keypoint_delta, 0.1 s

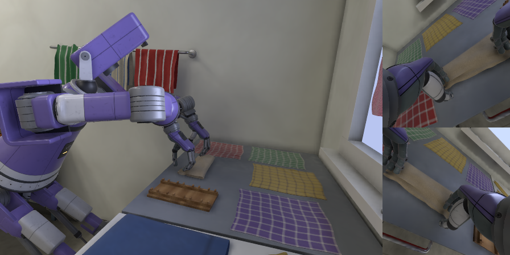R -17 350 915, -13 99 4, 94 14 -33, 30, tips 15 24 124, 21 69 125, 4 70 125, -12 70 121. L 45 343 1077, -15 99 5, -94 -16 29, 30, tips 15 -24 124, 21 -70 126, 4 -69 125, -13 -69 122. Base. Camera 1157, 1 21 98, 100 -6 0

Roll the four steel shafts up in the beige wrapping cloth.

R502504499490498505498502502t500499500i500500500m500500501r499500501 L498506500496497502487499505t500500500i500499500m500499500r500499501
